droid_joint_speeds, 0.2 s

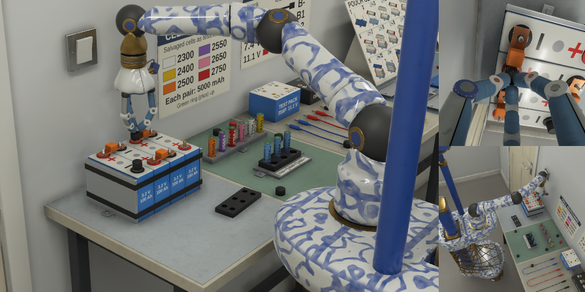R joints 23 67 73 62 -62 87 -128, 648 69 158, 0 0 -100, -96 29 0, 6, tips 0 -11 147, 10 6 147, -10 6 147. Torso joints 579. Base. Camera -502 1179 853, 57 -70 -43, -77 -63 2

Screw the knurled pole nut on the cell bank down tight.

[0.04, 0.16, 0.24, -0.01, -0.24, 0.12, -1.75, 0.96, 0.000, 0.000, 0.000, 0.000, 0.000, 0.000, 0.000, 0.000, 0.000, 0.005, 0.000, 0.000, 0.00]
